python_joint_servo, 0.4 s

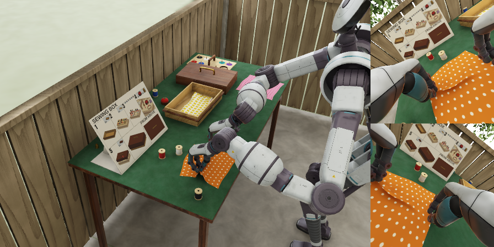R joints 86 -3 -88 95 23 -98 91, 584 318 42, 0 1 -100, 100 0 0, 0, tips 21 48 153, 31 68 155, 6 68 154. L joints 14 51 16 115 48 -69 11, 588 519 53, 0 0 -100, -100 -1 0, 0, tips 20 -51 153, 31 -62 154, 6 -61 154. Torso joints 450. Base. Camera 118 1625 1158, 36 -73 -58, -89 -45 1
right.servo_j([1.501, -0.060, -1.531, 1.652, 0.397, -1.710, 1.596])
right.gripper.move(0.000)
right.move_thumb(0.021, 0.048, 0.153)
right.move_index(0.031, 0.068, 0.155)
right.move_middle(0.006, 0.068, 0.154)
left.servo_j([0.253, 0.884, 0.274, 2.007, 0.832, -1.210, 0.191])
left.gripper.move(0.000)
left.move_thumb(0.020, -0.051, 0.153)
left.move_index(0.031, -0.062, 0.154)
left.move_middle(0.006, -0.061, 0.154)
torso.move(0.450)
base.move(0.000, 0.000, 0.000)

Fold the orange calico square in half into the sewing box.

right.servo_j([1.537, -0.052, -1.540, 1.670, 0.433, -1.697, 1.629])
right.gripper.move(0.033)
right.move_thumb(0.022, 0.030, 0.153)
right.move_index(0.030, 0.086, 0.155)
right.move_middle(0.006, 0.086, 0.154)
left.servo_j([0.274, 0.907, 0.281, 2.032, 0.855, -1.257, 0.217])
left.move_thumb(0.024, -0.073, 0.145)
left.move_index(0.029, -0.047, 0.148)
left.move_middle(0.006, -0.055, 0.151)
